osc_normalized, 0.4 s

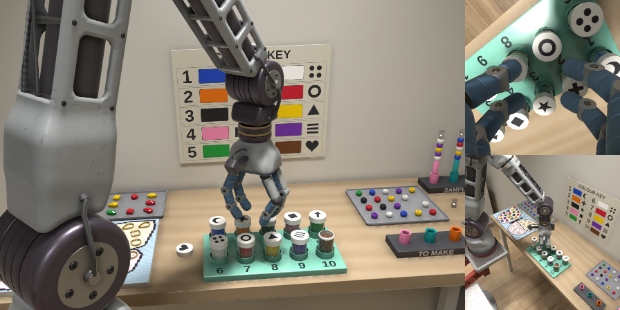R 567 -275 109, -1 1 -100, 58 81 0, 37, tips 19 -27 147, 18 27 146, -18 26 147, -18 -26 147. Camera -156 -170 537, 92 -8 -39, -10 -99 -3

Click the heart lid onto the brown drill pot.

[0.090, 0.338, -0.051, -0.009, -0.010, -0.426, 0.41, 0.000, 0.000, 0.000, 0.000, 0.000, 0.000, 0.000, 0.000, 0.000, 0.000, 0.000, 0.000]
